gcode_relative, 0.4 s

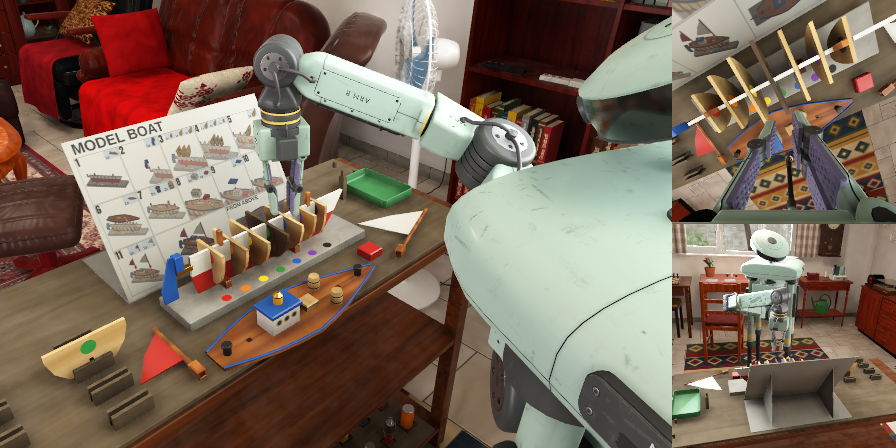R 726 159 188, 0 0 -100, -4 -100 0, 21. Base. Camera -100 396 653, 80 -33 -51, -37 -93 2

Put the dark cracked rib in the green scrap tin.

G91 G1 X23.4 Y7.2 Z-18.7 A0.1 B0.2 C21.0 S20.5
